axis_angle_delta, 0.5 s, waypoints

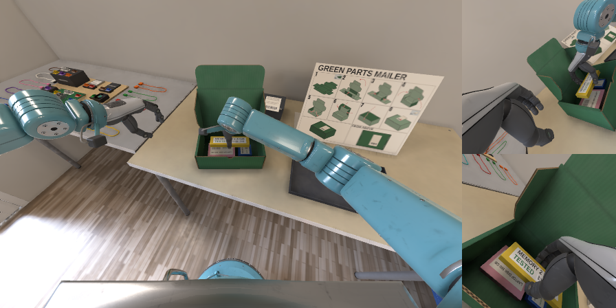R 564 7 886, -1 0 -100, 100 1 -1, 39, tips 15 20 124, 21 74 125, 4 74 125. L 522 241 993, 26 -24 -93, -83 44 -35, 42, tips 15 -19 124, 21 -75 125, 4 -75 125. Base. Head 0 52. Camera 158 1 1318, 62 0 -79, 0 -100 0

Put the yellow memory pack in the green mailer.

right position: 0.9 -0.1 -4.8; rotation: 0.00 -1.00 0.00 0.5; gripper: 3.8; thumb: 0.0 -0.1 0.0; index: 0.0 0.1 0.0; middle: 0.0 0.1 0.0
left position: 0.0 0.0 0.0; thumb: 0.0 0.0 0.0; index: 0.0 0.0 0.0; middle: 0.0 0.0 0.0
base: 0.0 0.0 0.0
